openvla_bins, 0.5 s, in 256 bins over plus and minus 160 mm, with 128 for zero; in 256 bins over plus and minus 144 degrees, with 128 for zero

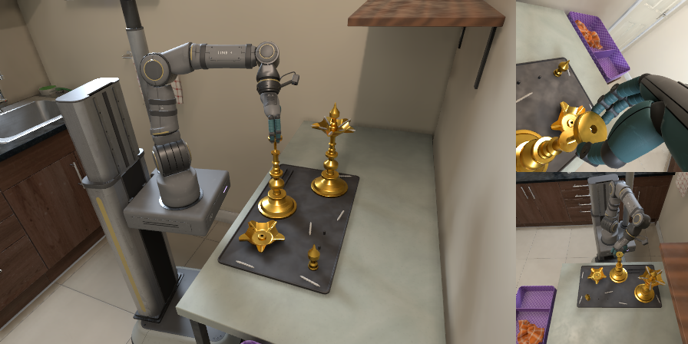R 47 -101 896, 6 84 54, -4 54 -84, 33, tips 13 16 104, 20 62 105, 5 61 105. Base. Camera 660, -6 -84 -54

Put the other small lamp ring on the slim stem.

128 136 134 128 128 128 56 128 128 128 128 128 128 128 128 128 128 128 128
